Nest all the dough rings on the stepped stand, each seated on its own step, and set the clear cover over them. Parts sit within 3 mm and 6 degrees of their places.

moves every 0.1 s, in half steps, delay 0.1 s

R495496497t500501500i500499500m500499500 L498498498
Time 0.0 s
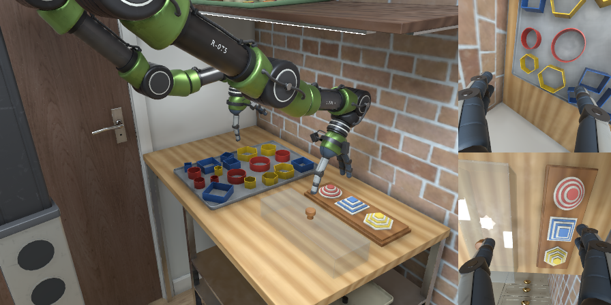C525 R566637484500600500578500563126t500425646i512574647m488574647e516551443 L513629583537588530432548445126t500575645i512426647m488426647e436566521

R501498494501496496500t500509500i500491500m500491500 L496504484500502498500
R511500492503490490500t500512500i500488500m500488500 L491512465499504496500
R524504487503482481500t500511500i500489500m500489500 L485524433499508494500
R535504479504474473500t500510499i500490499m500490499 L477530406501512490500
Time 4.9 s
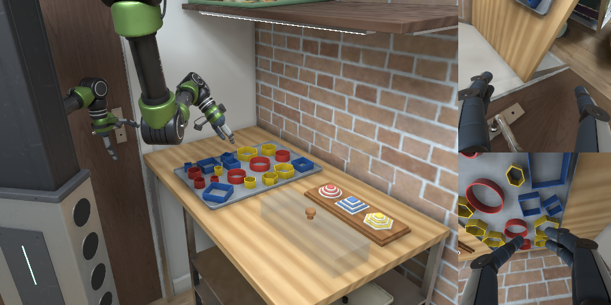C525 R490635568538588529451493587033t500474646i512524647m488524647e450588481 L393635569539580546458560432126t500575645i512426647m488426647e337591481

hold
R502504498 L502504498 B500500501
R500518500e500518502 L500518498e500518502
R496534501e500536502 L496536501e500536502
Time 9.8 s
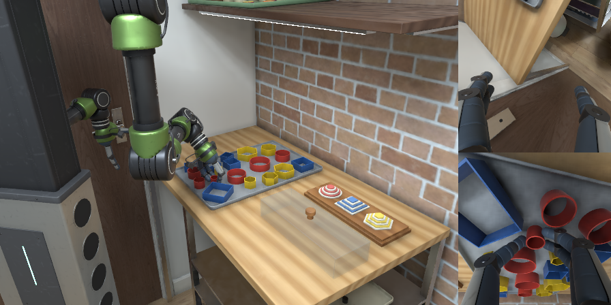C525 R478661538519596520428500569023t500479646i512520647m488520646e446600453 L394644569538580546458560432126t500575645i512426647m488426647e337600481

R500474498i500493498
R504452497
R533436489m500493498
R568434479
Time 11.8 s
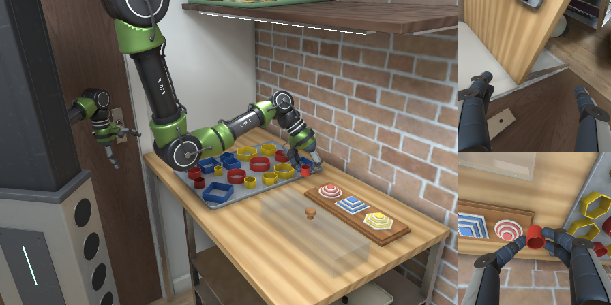C525 R557642514518596520428499569023t500480645i512520647m488519646e461599469 L394644569538580546458560432126t500575645i512426647m488426647e337600481

R583504472
R554512480
R527512490
hold
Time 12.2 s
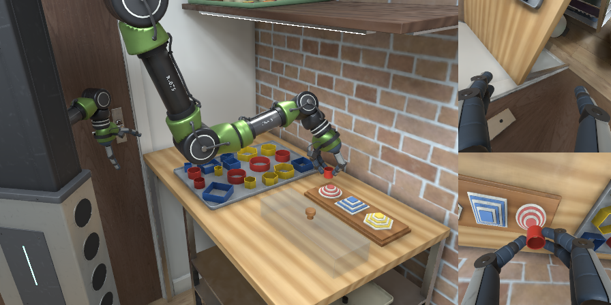C525 R572642509519596520428500569023t500480645i512520647m488519646e471596473 L394644569538580546458560432126t500575645i512426647m488426647e337600481

hold
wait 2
R498498498
hold
hold
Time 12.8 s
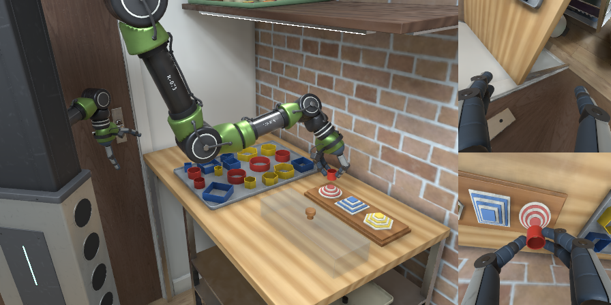C525 R574644509519596520428500569023t500480645i512520647m488519646e472596473 L394644569538580546458560432126t500575645i512426647m488426647e337600481

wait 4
R498508500497500505500
R498520502495500509500
R498532502495500509500
R498540500497500506500
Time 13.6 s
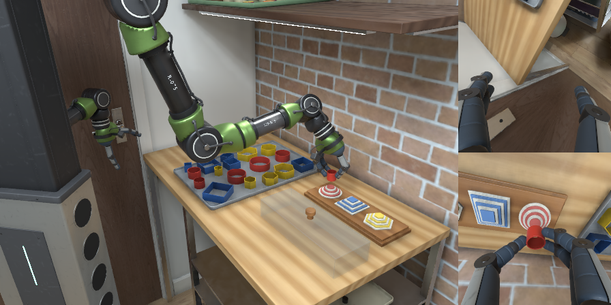C525 R574645509517597519428500569023t500480645i512520647m488519646e473595473 L394644569538580546458560432126t500575645i512426647m488426647e337600481

R498536500
R498528498
hold
hold
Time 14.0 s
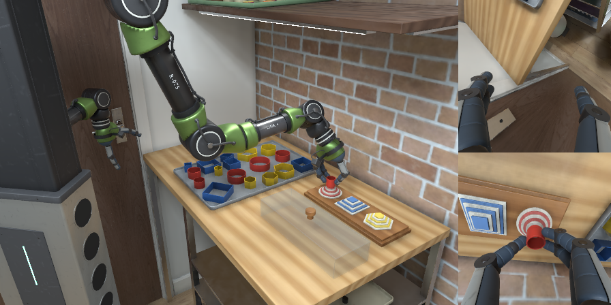C525 R574651509514597517428498569023t500480645i512520647m488519646e475595474 L394644569538580546458560432126t500575645i512426647m488426647e337600481

hold
hold
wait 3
Rt500504499i500496499m500496499
R498496500t500501500i500499500m500499500
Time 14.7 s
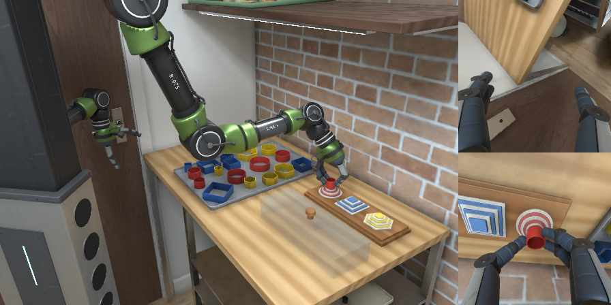C525 R574652509515597517428498569023t500480645i512520647m488519646e475595474 L394644569538580546458560432126t500575645i512426647m488426647e337600481

R498494500t500498500i500502500m500502500
R496490501t500497500i500503500m500503500
R492470501500498500500t500496500i500504500m500504500
R481452507500496502500t500495500i500505500m500505500
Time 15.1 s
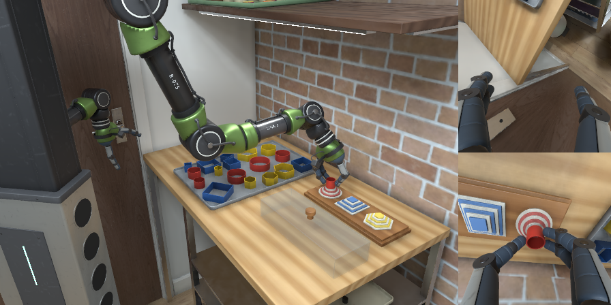C525 R574651509515597517428498569028t500477645i512522647m488522647e475595474 L394644569538580546458560432126t500575645i512426647m488426647e337600481

R447450523498490502500
R407462541496484503500
R376480553494478503500
R363492559494474503500
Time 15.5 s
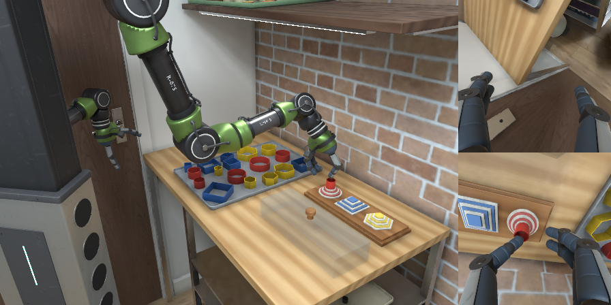C525 R565645513513598517424498565036t500473646i512526647m488526647e471596473 L394644569538580546458560432126t500575645i512426647m488426647e337600481

R357500562495472505500
R355504564495472505500
R355506564495470505500
R357506564493470505500
